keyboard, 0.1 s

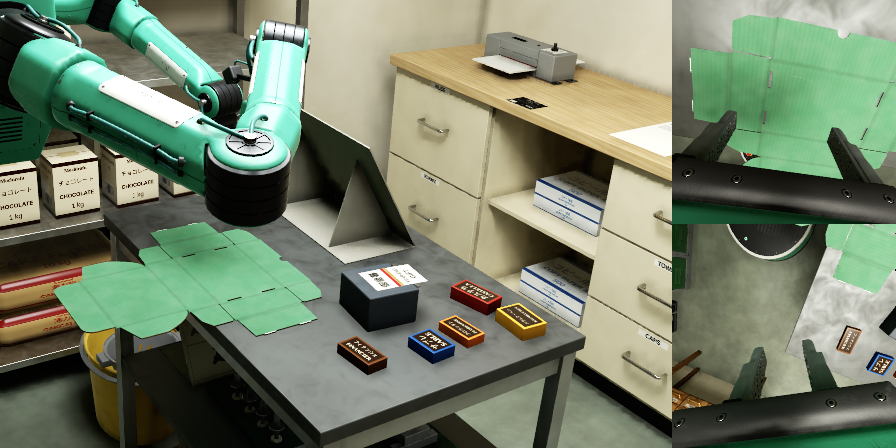R -89 555 1376, -13 98 -14, 45 18 88, 40. L -200 772 1797, 0 100 1, 55 0 -83, 100. Base. Camera 1763, 3 42 91, 100 -6 0

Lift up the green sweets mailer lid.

R> a5 f15 w10 k1 e8 j1
